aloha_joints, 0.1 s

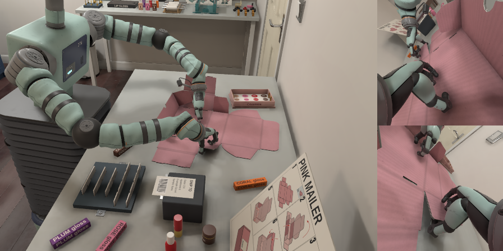R joints 65 40 -45 65 98 -54 -25, 674 -139 8, 21 8 -98, 51 84 17, 28, tips 13 11 90, 13 67 91, 5 37 62. L joints 78 40 -69 74 110 -55 -15, 593 51 1, 1 -1 -100, -33 94 -1, 29, tips 12 -11 91, 13 -68 91, 5 -37 62. Torso joints 184. Base. Camera 771 -1045 726, -16 81 -56, 98 20 1
[1.354, 0.705, -1.203, 1.290, 1.913, -0.966, -0.266, 0.35, 0.012, -0.011, 0.091, 0.013, -0.068, 0.091, 0.005, -0.037, 0.062, 1.136, 0.700, -0.788, 1.134, 1.705, -0.935, -0.443, 0.35, 0.013, 0.011, 0.090, 0.013, 0.067, 0.091, 0.005, 0.037, 0.062, 0.184, 0.000, 0.000, 0.000]

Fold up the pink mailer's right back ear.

[1.336, 0.688, -1.203, 1.261, 1.917, -0.963, -0.300, 0.40, 0.010, -0.009, 0.092, 0.012, -0.072, 0.094, 0.005, -0.037, 0.062, 1.169, 0.692, -0.801, 1.145, 1.686, -0.949, -0.385, 0.35, 0.014, 0.011, 0.090, 0.014, 0.068, 0.091, 0.005, 0.037, 0.062, 0.183, 0.000, 0.000, 0.000]
